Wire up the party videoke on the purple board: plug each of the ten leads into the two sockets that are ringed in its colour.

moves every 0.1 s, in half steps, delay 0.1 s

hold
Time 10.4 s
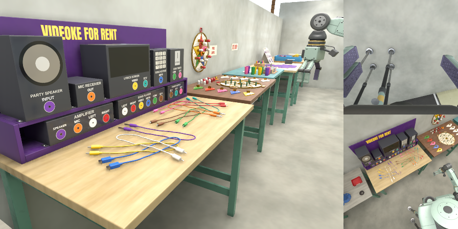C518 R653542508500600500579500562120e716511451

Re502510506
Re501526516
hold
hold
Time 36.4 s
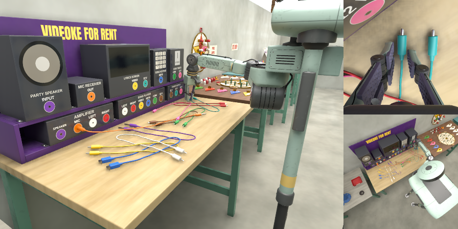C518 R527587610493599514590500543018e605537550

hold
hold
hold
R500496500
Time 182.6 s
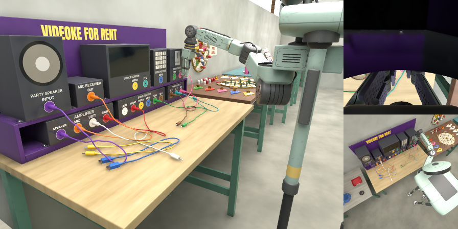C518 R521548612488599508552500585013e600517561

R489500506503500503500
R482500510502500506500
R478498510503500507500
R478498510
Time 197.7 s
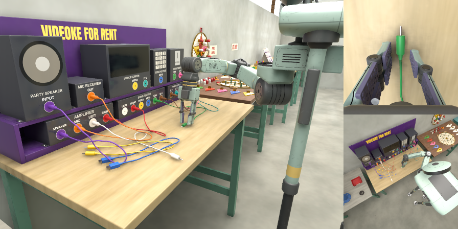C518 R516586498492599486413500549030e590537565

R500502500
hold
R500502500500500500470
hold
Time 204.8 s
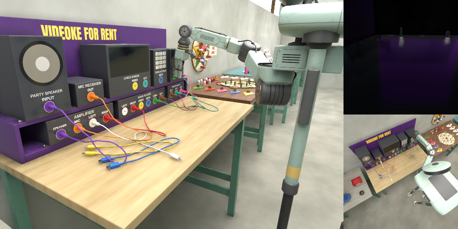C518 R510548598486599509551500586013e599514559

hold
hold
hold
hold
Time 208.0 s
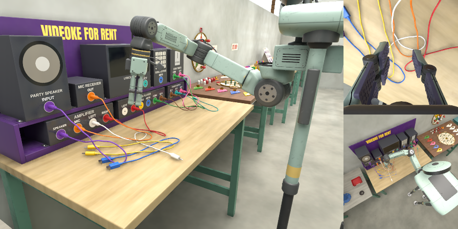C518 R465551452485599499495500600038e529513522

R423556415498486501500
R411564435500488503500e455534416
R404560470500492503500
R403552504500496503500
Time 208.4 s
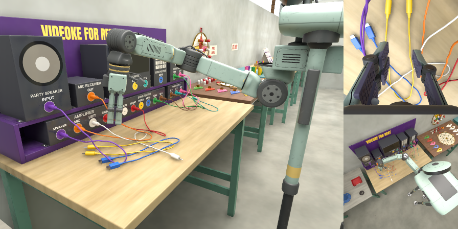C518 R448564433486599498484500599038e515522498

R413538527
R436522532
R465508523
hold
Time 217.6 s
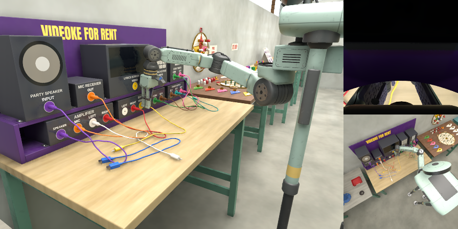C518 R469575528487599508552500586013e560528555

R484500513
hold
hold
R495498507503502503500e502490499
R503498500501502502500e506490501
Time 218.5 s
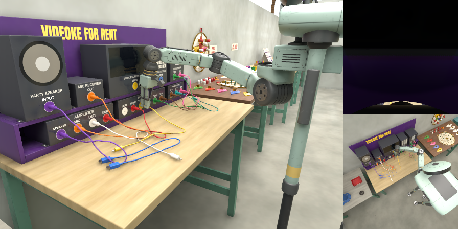C518 R468575528485598509552500586013e560528555

hold
R500500500500500500500
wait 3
R502500499500500500525
hold
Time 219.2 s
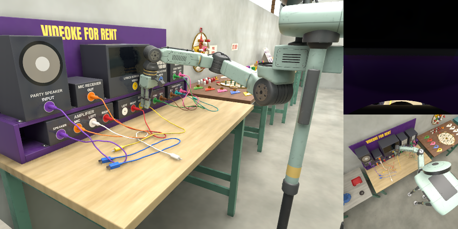C518 R468575528485598509552500586013e561528555

hold
hold
hold
hold
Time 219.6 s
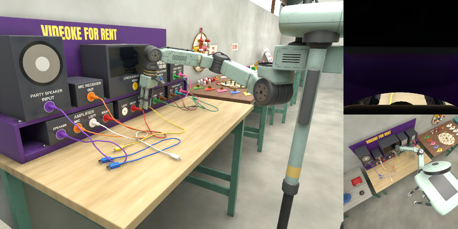C518 R468575528485598509552500586038e561528555

R500498500
R507476487
R516448469500498500500
R525440441500476500500
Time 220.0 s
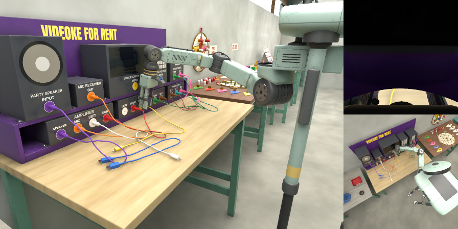C518 R469572526485598509552500586038e561525554

R528456418499450498500e498482494
R528474405500432497500e492492494
R529482402502424499500e485506494
R528490405500422500500e483514495
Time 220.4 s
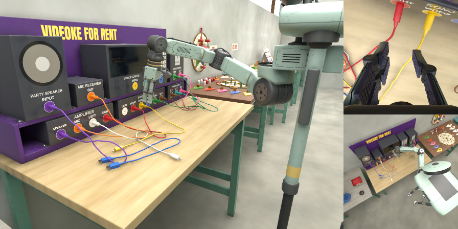C518 R475563508483599503515500599038e559524553

R526494409499420498500e475516492
R525498410499418498500e470518488
R526498409499416498500e465520485
R527500413499418498500e461518480
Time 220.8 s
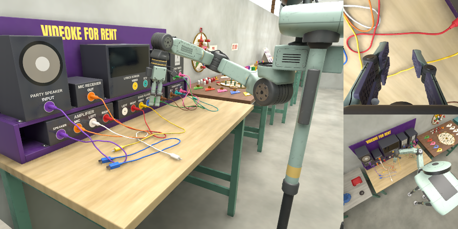C518 R481562489485599493457500590038e553527551

R526500412499416498500
R525504413500416500500
R526504415500416500500e448518465
R527504413500416500500e447516460
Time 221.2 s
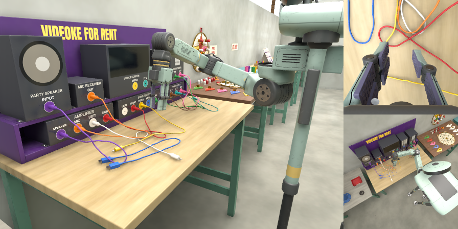C518 R486562473491599487416500555038e546531547

R526504412500416500500e445512455
R525508413500418500500e454488453
R526510412500418500500e454482447
R529508409500420500500e448498439
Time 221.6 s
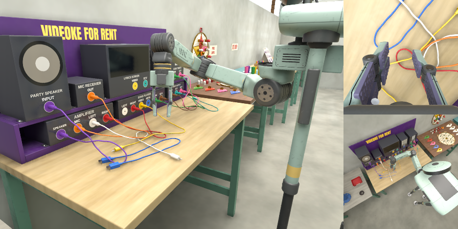C518 R492563451502599484401500488038e532530534

R528512408500422500500e442512429
R528516408500426500500e444512422
R528520408500432500500e453502423
R523526424500452500500e470484442
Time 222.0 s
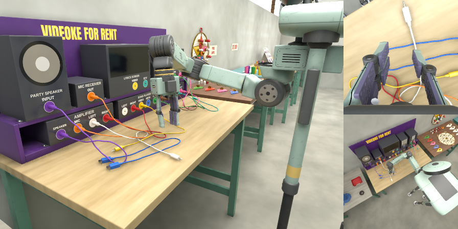C518 R497565434509599488419500442038e523532522

R516530443498474501500e483486460
R509522470e492496481
R504510489
R500500500499500498500
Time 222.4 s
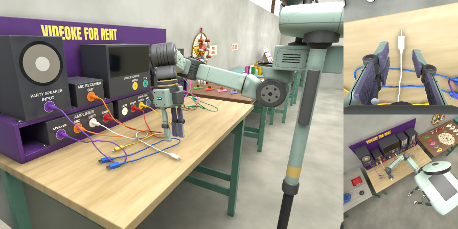C518 R501571421512599490435500424038e518530512

hold
hold
R495524504500500500492
R492548506
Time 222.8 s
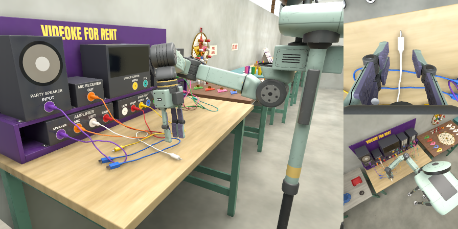C518 R501571422512599490435500424038e518530513

R491562508e500532513
R492560506501498502500e500526510
R495546504e501518507
R498532501
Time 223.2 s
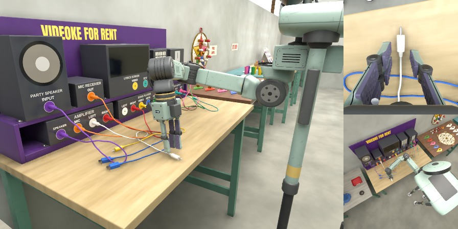C518 R500582423512599490436500424030e518536514

R500516500
hold
R500502500
hold
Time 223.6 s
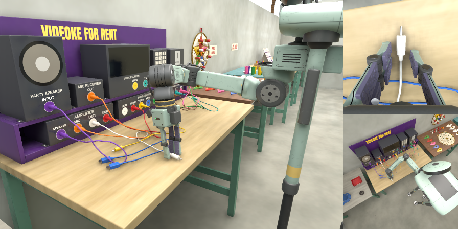C518 R499586423512599491436500423030e518538515

R500502500497500500470
hold
R500502500500500500500
hold
hold
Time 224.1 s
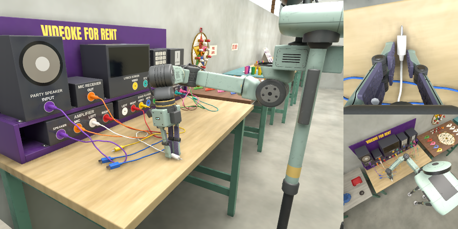C518 R499587423512599490436500423015e518538515

hold
hold
hold
R498496501
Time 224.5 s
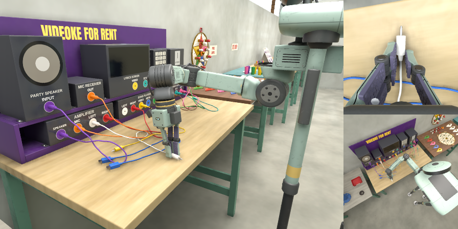C518 R499587423512599490436500423013e518538515

R497468505
R493436513500502500500
R489414524500512500500e514456514
R484410534500526500500e522448524
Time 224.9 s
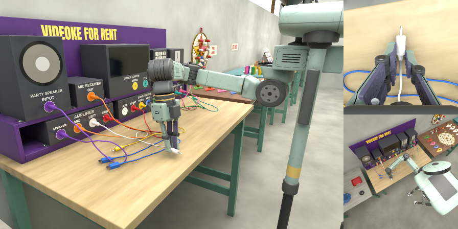C518 R498578425511599490435500424013e519533516

R480412542500542500500e528450531
R478420546500556500500e532452533
R476432550500564500500e536452535
R475438551500570500500e539454535
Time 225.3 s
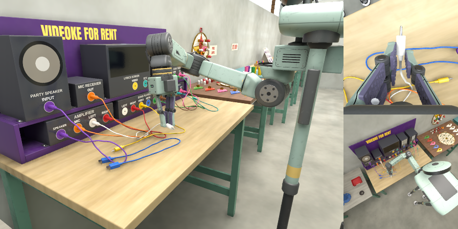C518 R494560434507599486413499451013e526522523

R475446554500574500500e541458534
R473452556500576500500e544456532
R471460557499576498500e544458529
R471468560499578498500e544460526
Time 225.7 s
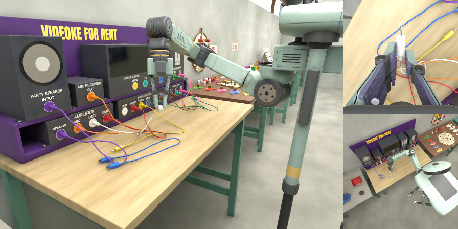C518 R489549444500599484400499496013e533515529

R469476564500580500500e531486526
R471482562502580499500e523496522
R470490561502580499500e528486519
R469498564501580502500e524492517
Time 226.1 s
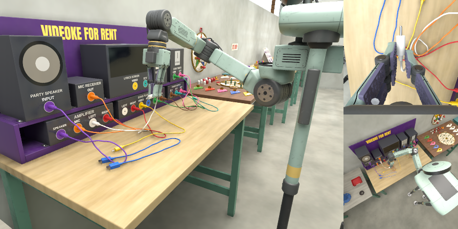C518 R483544458492599486415500553013e540511534

R469504566501582502500e517506517
R469512564500580500500e516498513
R466520563500580500500e516492510
R468526562500580500500e504512512
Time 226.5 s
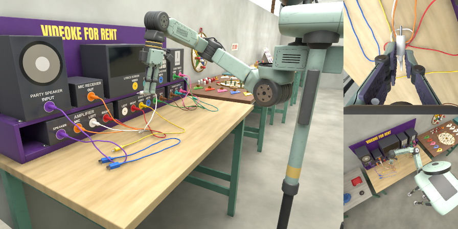C518 R476544471486599494459500591013e545510538

R469536564500578500500e500522513
R468546562500574500500e502514509
R467554558501570502500e502508506
R469562554501562502500e499512506
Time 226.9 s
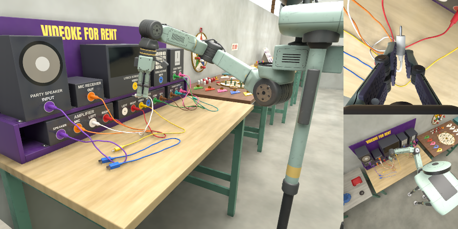C518 R469552485485599502516500599013e546513540

R468572549500548500500e495522507
R468578544500532500500e492532509
R474570531500516500500e492534509
R480558519e491528505
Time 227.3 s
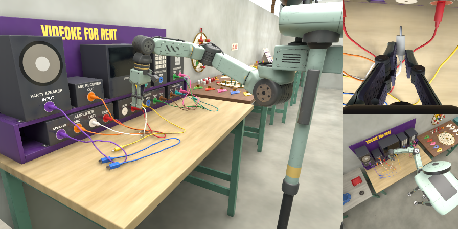C518 R462567496487599508550500587013e545517541

R489532509
hold
hold
hold
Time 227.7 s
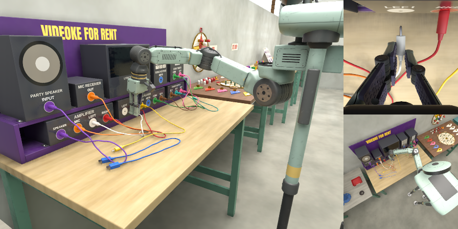C518 R460575498487599508552500585013e544521542

hold
R489498506
R480498511500498500500
R480500511
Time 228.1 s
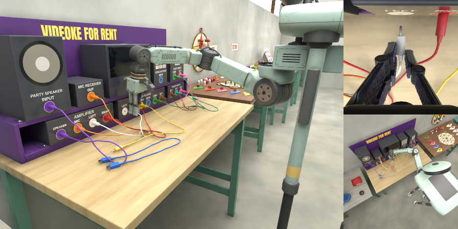C518 R458574499487599508552500586013e542522541

R485502510
R489500506
R491500505
R493500503
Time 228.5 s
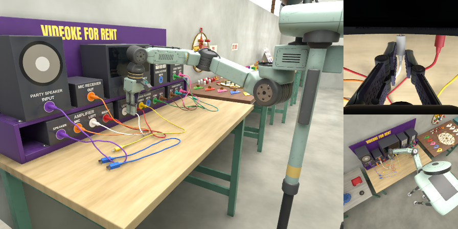C518 R455575501487599508551500586013e541522541

R495498504500500503500
R497498503
hold
hold
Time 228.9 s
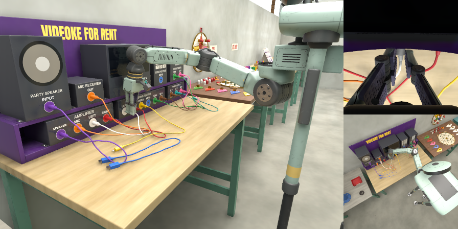C518 R455575501487599507551500586013e541523541

R486500509503500503500
R477500516504500505500
R477500516504500505500
R480500516503500507500
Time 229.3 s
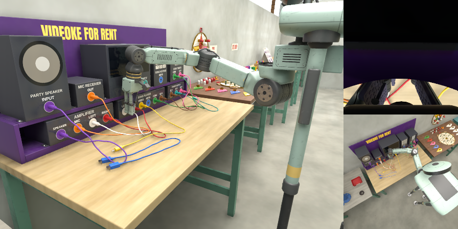C518 R453575502487599508551500586013e540523540

R483500514
R486498514
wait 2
R494498505503502503500
R502498499501502502500e504488499
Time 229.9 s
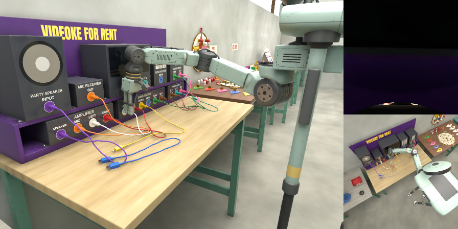C518 R452575503486599508551500586013e540523540

R504498499e506490501
R503498500
hold
hold
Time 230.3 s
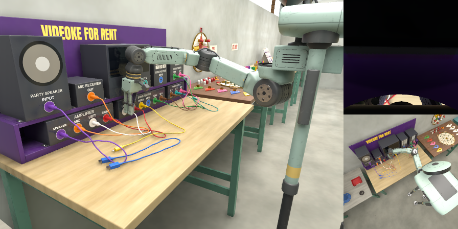C518 R453575503485599509551500586013e541522540

R503498500499500498525
hold
hold
hold
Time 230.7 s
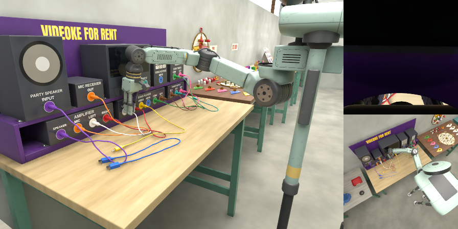C518 R453575503486599508551500586023e541522540

hold
hold
R503482495
R509450485
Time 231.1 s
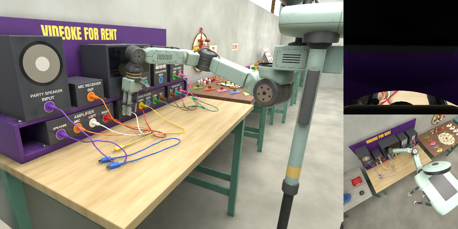C518 R453573502486599508551500586038e541522540

R512420467500492500500
R514404447500478500500e495454475
R516404428500462500500e493452469
R516414412500450500500
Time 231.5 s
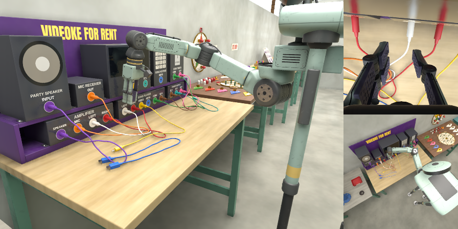C518 R456557494485599506541500591038e541516537

R517438406502442499500
R518456398502438499500
R518470390500434500500e471494461
R517488391500434500500e468500461
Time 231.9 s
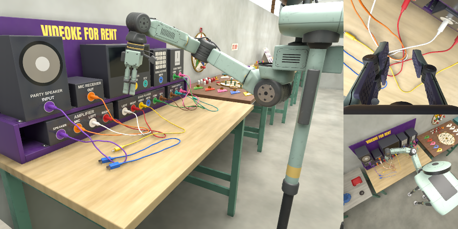C518 R460544470484599499493500600038e535510527

R515508392500432500500e463514461
R514528391499432498500e459524459
R508548396499436498500
R503564402500438500500
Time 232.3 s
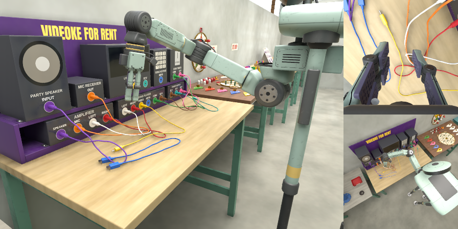C518 R463547450486599493451500587038e529513521

R493578421500446500500
R479590440500452500500e466554468
R465584469498468501500e475548479
R459560497e486532489
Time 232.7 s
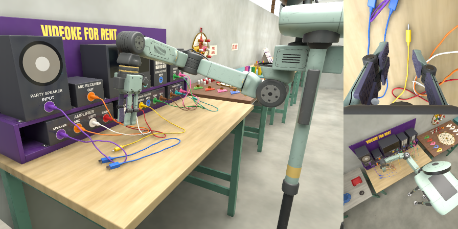C518 R460564434490599489422500562038e520523512

R465536511
R482514507
hold
R501498502500500500500
